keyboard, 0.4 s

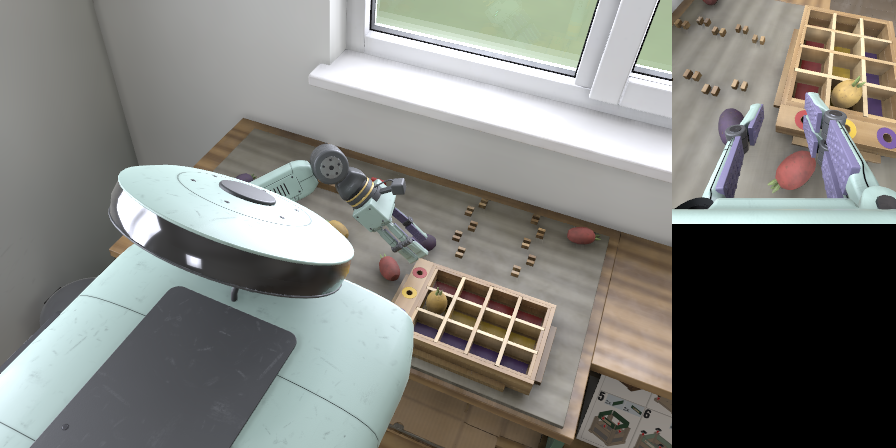R 165 916 872, 72 66 -22, -24 -5 -97, 44. Base. Camera 1014, 0 70 71, 100 0 0

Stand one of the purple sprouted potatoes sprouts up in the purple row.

> a15 f12 w62 i2 q8 l2
